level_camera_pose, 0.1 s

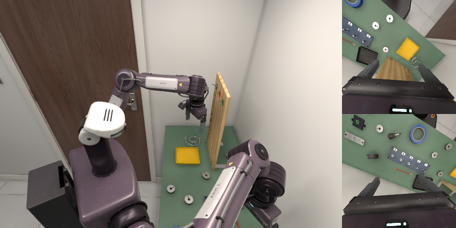R 237 607 269, 0 100 0, -49 0 87, 110. L 116 607 726, -1 100 0, -49 0 87, 110. Base. Camera 948, 0 60 80, 100 0 0
R559652317500600500451500587110 L529652431499600500451500587110 B500500500

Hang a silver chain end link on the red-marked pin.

R559651318500600500451500587110 L528651432500600500451500587110 B499501501
